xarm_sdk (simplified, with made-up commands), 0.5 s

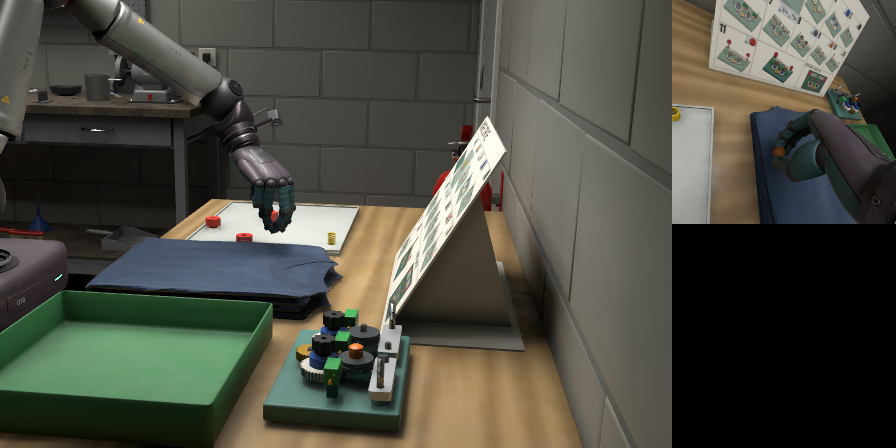R 474 251 78, 0 0 -100, 81 -59 0, 7, tips 16 36 124, 24 60 125, 6 56 125, -10 43 56, -22 41 51. Base. Camera 733 -1094 412, -11 97 -24, 99 11 2
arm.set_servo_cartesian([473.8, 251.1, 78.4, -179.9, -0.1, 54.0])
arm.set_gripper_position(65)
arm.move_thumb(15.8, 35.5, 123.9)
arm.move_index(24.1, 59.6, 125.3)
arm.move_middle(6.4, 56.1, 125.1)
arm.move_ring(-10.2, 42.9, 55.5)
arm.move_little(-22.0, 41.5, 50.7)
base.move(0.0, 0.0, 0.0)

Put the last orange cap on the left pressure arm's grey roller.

arm.set_servo_cartesian([543.4, 97.1, 92.4, -179.9, 0.0, 53.5])
arm.set_gripper_position(0)
arm.move_thumb(15.8, 44.2, 121.4)
arm.move_index(23.3, 55.5, 123.9)
arm.move_middle(6.2, 52.1, 123.3)
arm.move_ring(-10.3, 43.2, 55.2)
arm.move_little(-21.5, 41.5, 50.6)
base.move(0.0, 0.1, 0.0)
